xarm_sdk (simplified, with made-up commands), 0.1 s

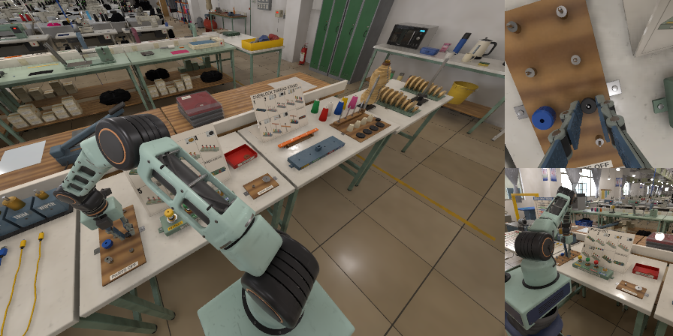R 527 330 41, 0 0 -100, -1 -100 0, 24. Base. Camera -13 90 725, 58 -39 -71, -56 -83 0
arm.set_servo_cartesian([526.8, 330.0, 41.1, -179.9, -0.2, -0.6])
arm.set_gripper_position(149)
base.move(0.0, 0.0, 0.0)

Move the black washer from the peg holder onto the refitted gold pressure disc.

arm.set_servo_cartesian([525.9, 322.4, 66.3, -179.9, -0.2, -0.6])
arm.set_gripper_position(135)
base.move(0.0, 0.1, 0.0)
